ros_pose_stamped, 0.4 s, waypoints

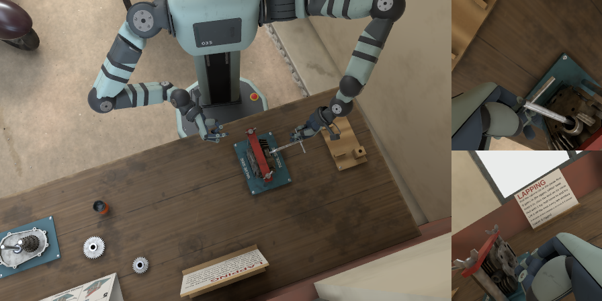R 378 -15 101, 28 94 -17, 96 -29 -1, 0, tips 17 37 67, 15 40 104, 5 37 62, -8 34 55. L 432 199 128, 18 -94 -29, 9 -28 96, 0, tips 13 -52 97, 19 -37 103, 4 -26 96, -9 -37 47. Base. Camera 834 -45 1335, -31 2 -95, 13 99 -2
right_pose: {position: {x: 0.3777, y: -0.0151, z: 0.1008}, orientation: {x: -0.616, y: -0.453, z: -0.514, w: 0.389}}
right_gripper: {position: 0.0000}
right_thumb: {thumb_x: 0.0174, thumb_y: 0.0372, thumb_z: 0.0673}
right_index: {index_x: 0.0147, index_y: 0.0401, index_z: 0.1042}
right_middle: {middle_x: 0.0051, middle_y: 0.0368, middle_z: 0.0621}
right_ring: {ring_x: -0.0081, ring_y: 0.0341, ring_z: 0.0553}
left_pose: {position: {x: 0.4324, y: 0.1995, z: 0.1278}, orientation: {x: 0.798, y: 0.089, z: 0.044, w: 0.594}}
left_gripper: {position: 0.0000}
left_thumb: {thumb_x: 0.0126, thumb_y: -0.0517, thumb_z: 0.0970}
left_index: {index_x: 0.0187, index_y: -0.0367, index_z: 0.1030}
left_middle: {middle_x: 0.0037, middle_y: -0.0259, middle_z: 0.0958}
left_ring: {ring_x: -0.0086, ring_y: -0.0368, ring_z: 0.0465}
base: {forward: 0.0000, left: 0.0000, turn_left: 0.000}

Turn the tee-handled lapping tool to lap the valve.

right_pose: {position: {x: 0.3778, y: -0.0141, z: 0.1007}, orientation: {x: -0.616, y: -0.453, z: -0.514, w: 0.389}}
right_thumb: {thumb_x: 0.0178, thumb_y: 0.0370, thumb_z: 0.0675}
right_index: {index_x: 0.0149, index_y: 0.0395, index_z: 0.1040}
right_middle: {middle_x: 0.0052, middle_y: 0.0368, middle_z: 0.0620}
right_ring: {ring_x: -0.0081, ring_y: 0.0341, ring_z: 0.0552}
left_pose: {position: {x: 0.4417, y: 0.2041, z: 0.1363}, orientation: {x: 0.660, y: 0.458, z: -0.237, w: 0.546}}
left_thumb: {thumb_x: 0.0193, thumb_y: -0.0735, thumb_z: 0.0793}
left_index: {index_x: 0.0135, index_y: -0.0209, index_z: 0.0930}
left_middle: {middle_x: 0.0033, middle_y: -0.0234, middle_z: 0.0938}
left_ring: {ring_x: -0.0085, ring_y: -0.0363, ring_z: 0.0467}
base: {forward: 0.0001, left: -0.0001, turn_left: 0.000}
